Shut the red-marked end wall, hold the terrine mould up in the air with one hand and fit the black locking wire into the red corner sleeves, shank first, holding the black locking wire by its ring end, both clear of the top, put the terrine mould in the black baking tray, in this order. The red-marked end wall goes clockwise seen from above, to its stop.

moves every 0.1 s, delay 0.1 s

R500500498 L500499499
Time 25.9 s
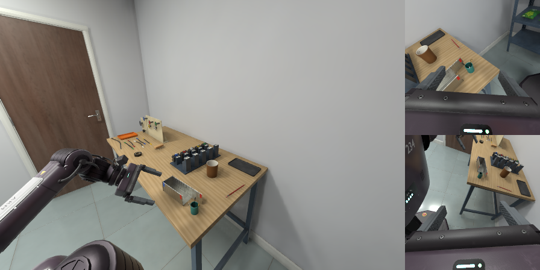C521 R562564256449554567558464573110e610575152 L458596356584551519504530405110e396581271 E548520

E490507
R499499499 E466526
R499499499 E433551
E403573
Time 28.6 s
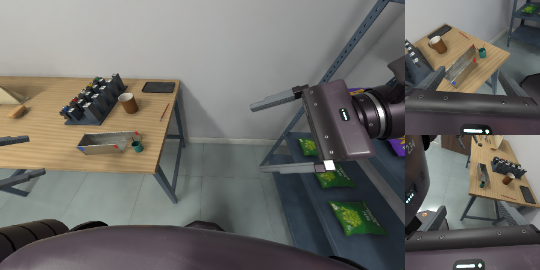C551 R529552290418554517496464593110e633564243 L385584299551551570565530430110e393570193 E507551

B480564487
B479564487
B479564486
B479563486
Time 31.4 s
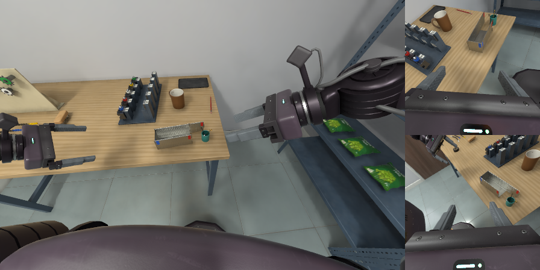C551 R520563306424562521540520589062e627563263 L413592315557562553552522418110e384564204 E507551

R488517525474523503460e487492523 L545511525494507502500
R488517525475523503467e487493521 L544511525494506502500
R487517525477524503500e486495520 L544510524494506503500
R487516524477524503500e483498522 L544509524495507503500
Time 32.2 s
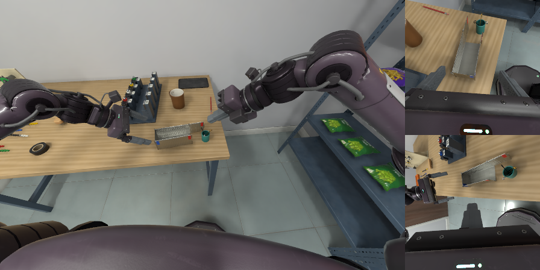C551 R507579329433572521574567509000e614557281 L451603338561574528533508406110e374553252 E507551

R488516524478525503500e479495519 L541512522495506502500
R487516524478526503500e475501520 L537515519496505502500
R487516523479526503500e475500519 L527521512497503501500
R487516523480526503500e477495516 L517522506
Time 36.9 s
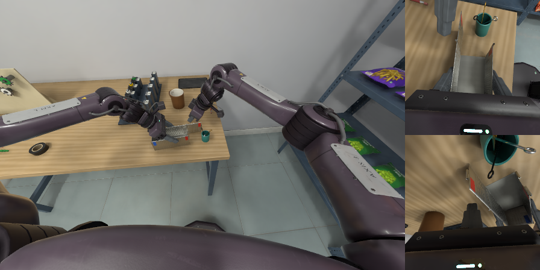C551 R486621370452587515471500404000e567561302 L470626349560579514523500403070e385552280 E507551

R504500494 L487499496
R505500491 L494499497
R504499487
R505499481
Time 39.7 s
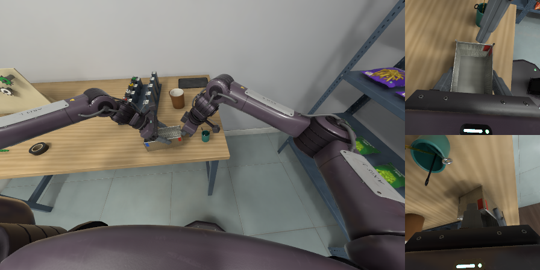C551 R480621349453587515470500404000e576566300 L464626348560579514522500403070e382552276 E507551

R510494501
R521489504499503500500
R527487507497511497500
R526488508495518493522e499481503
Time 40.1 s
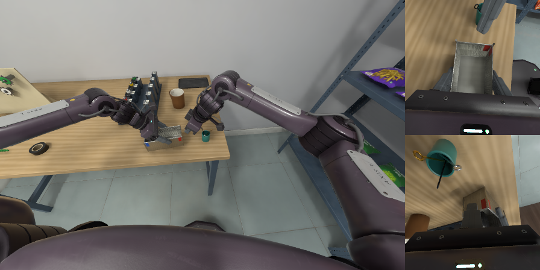C551 R486618350454587516466499406000e579566300 L464626348560579514523500403070e383552276 E507551

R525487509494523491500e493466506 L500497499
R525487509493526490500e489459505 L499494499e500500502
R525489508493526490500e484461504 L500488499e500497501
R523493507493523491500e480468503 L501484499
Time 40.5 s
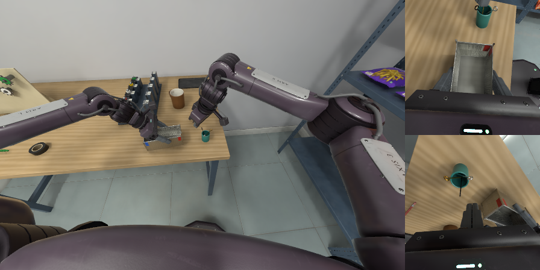C551 R497613355473594520435498424007e578553301 L464624348560579514523500403070e383552276 E507551

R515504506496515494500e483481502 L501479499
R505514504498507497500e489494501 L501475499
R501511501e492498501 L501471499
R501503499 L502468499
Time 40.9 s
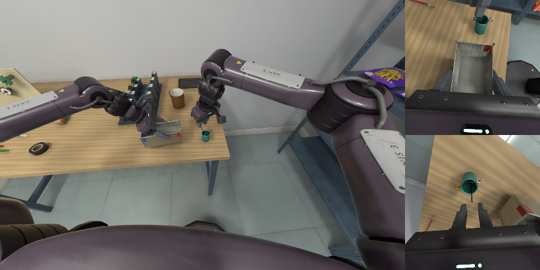C551 R501616357484597518422499438022e573544302 L464615348560579514523500403070e382550275 E507551

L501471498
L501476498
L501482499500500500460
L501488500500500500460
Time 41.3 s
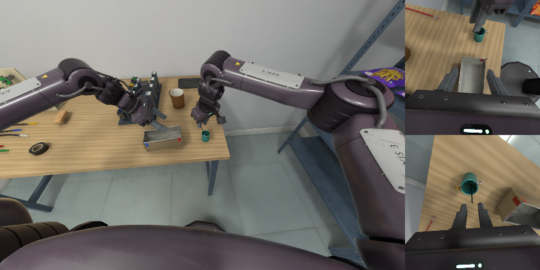C551 R502616358484597519422499438022e572543302 L464603348560579514523500403060e382548274 E507551

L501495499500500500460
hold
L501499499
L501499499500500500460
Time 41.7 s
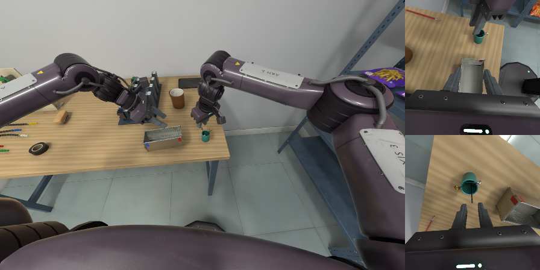C551 R501616357484597518422499438022e572543302 L464601348560579514523500403039e382547274 E507551

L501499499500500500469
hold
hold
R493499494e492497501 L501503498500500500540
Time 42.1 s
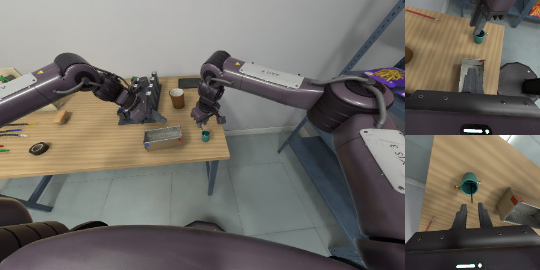C551 R502616357484597518422499438022e572543302 L464601348560579514523500403000e382547274 E507551

R484499488e489490500 L501509498500500500540
R481499486e486488500 L500515498500500500540
R481500487e485491500 L501519498501500500540
R483504489e485497501 L501522498500501500540
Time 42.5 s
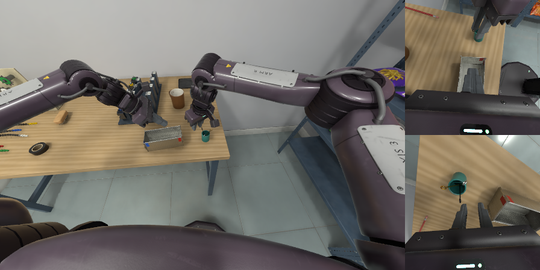C551 R495616353485597519422499438022e569540302 L464607348560579514523500403006e382548275 E507551

R484507490 L502520498500501500540
R485511493 L502516498500500500540
R487513495 L501511498500500500540
R492508496 L500505498501500500540
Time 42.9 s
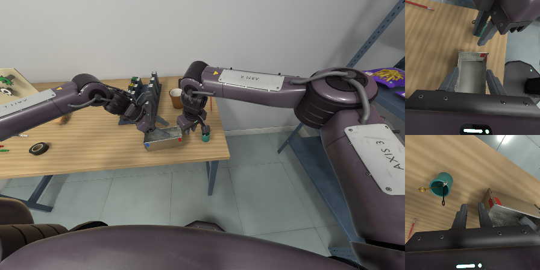C551 R487621350485597518422499438022e563540302 L464615348560579513522500402064e382550275 E507551

L501500499501500500539
L501499499500500500500
hold
L501501499
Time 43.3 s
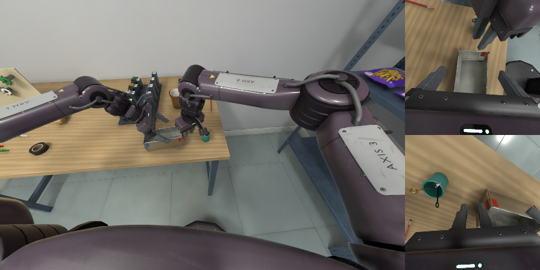C551 R486622349484597518422499438022e561542303 L464616348560579514522500402110e382550275 E507551

L501510499
L501519499
L501522499
L501519499
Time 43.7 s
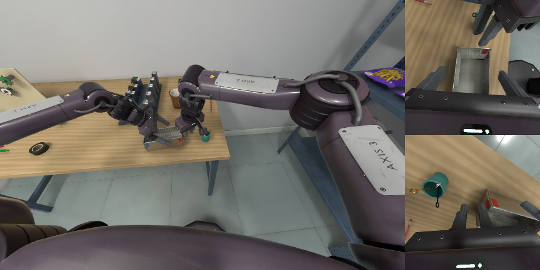C551 R486622349484597518422499438022e562542303 L465622348560579513522500402110e382552276 E507551

L501511499
hold
L501499499500500500500
L501498499500500500460
L500498499500500500460
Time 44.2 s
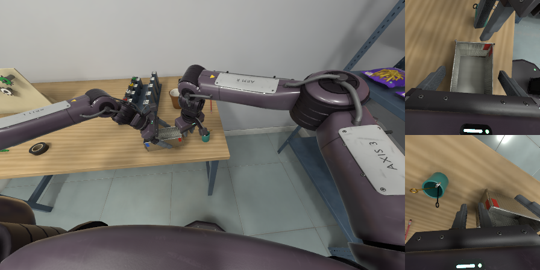C551 R486622349484597518422499438022e562542303 L465626348560579513522500402110e383553276 E507551

L500499499500500500460
hold
L501499499500500500460
L501499499500500500460
L501499499500500500460
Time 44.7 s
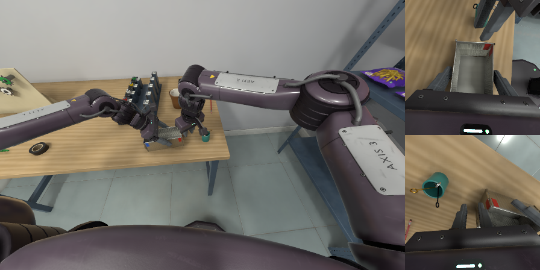C551 R486622349484597518422499438022e562542303 L465626348560579513522500402077e383553276 E507551

L501499499500500500490
L501499499500500500490
R498500499 L501499499500500500490
R495500498
R495500498
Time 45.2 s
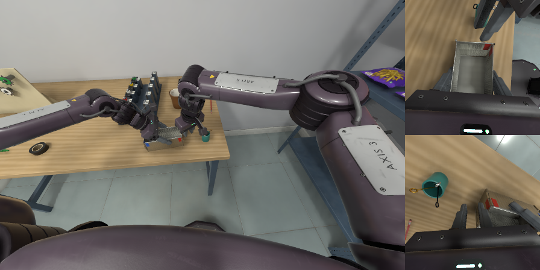C551 R486622350484597518422499438022e561542303 L465626348560579513522500402070e383553276 E507551

R497499498
R498499498
hold
hold
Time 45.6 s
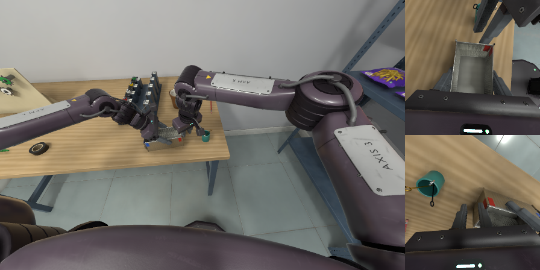C551 R484622349485597518422499438022e559542303 L465626348560579513522500402070e383553276 E507551

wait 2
R510494501
R521488504
R529484508500501500500
R531482510500501500500
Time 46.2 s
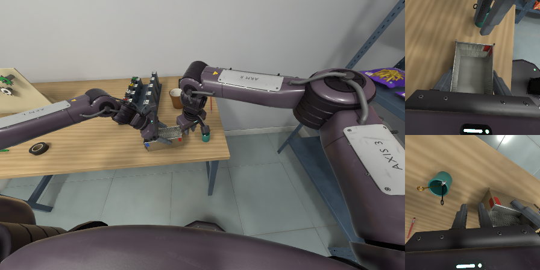C551 R489619351484597519422499438022e563541302 L465626348560579513522500402070e383553276 E507551

R531481512501502500500e516487496 L501496498
R527485512e511483495 L500493498
R517499509500501500500e502491498 L500488499
R506512505 L501484499
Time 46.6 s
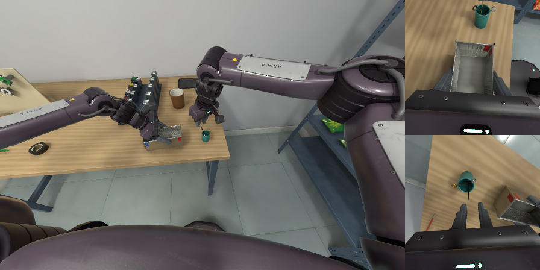C551 R501613356485597520420500440022e571535300 L464624348560579513522499402070e382553276 E507551

R501512502 L501480499
L501476499
L501471499
L501468498
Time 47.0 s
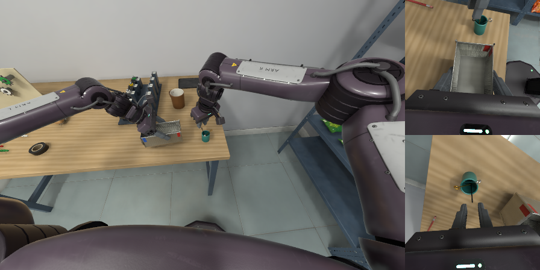C551 R501617358485597519420500440022e571536300 L465616348561579513522499402070e382551275 E507551

L501471498
L501476499
L501480500
L501484499
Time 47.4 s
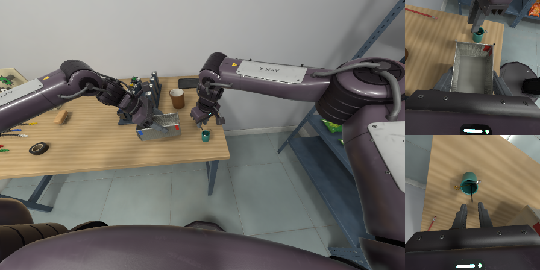C551 R501617358485597519420500440022e571536301 L465604348561579513522499402070e382549274 E507551

L501488498
L501491499
R501499498 L501495499
hold
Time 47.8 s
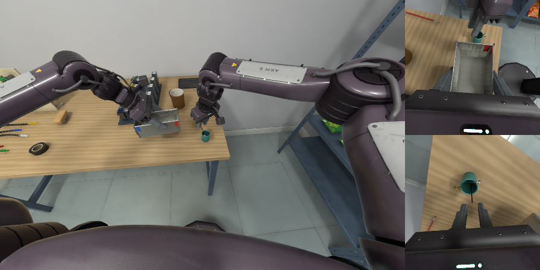C551 R501617358485597519420500440022e571536301 L465600348561578513522499402070e382548275 E507551

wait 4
L501499498
hold
hold
R501506500
R500512500
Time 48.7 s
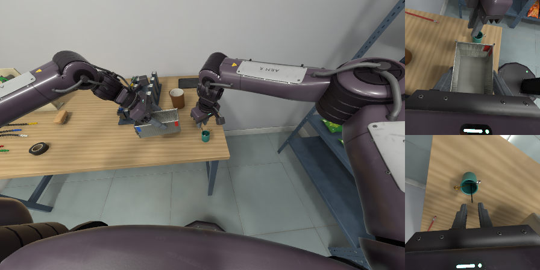C551 R501617358485597520420500440022e571536301 L465600348561579513522499402070e382548275 E507551

R500514500500499499500
R500513501
R500507500
hold
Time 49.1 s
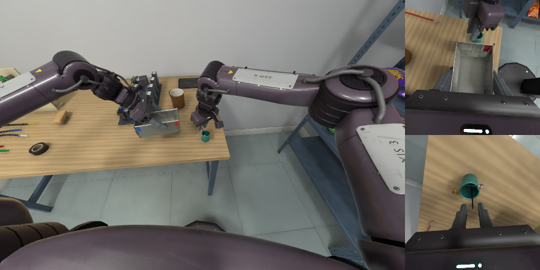C551 R501623358486597519421500439022e569539301 L465600348561579513522499402070e382548275 E507551

hold
R501499499500500501478
hold
hold
hold
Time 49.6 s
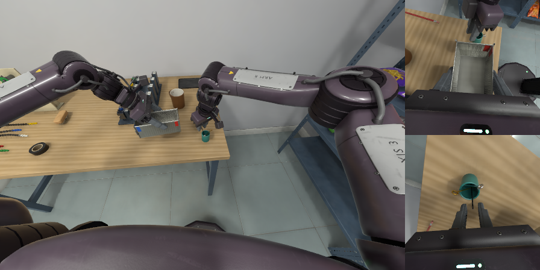C551 R501623359485597519421500439022e570539302 L465600348561579513522499402070e382548275 E507551

hold
hold
hold
R499495501
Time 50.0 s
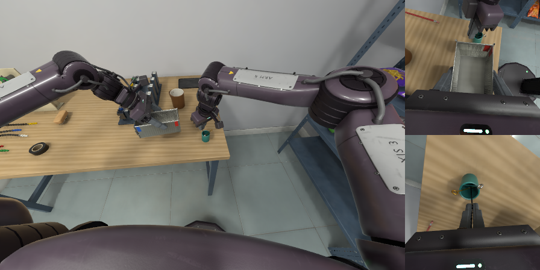C551 R501623359485597519421500439002e570539302 L465600348561579513522499402070e382548275 E507551

R496489504
R493481509
R490476512
R489472514
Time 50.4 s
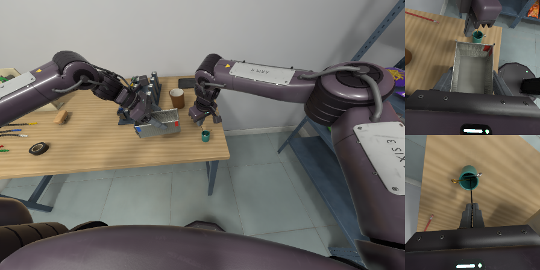C551 R498617362485597519421500439002e566538301 L465600348561579513522499402070e382548275 E507551

R489473514
R494482508
R499494502501500500500
R502499499
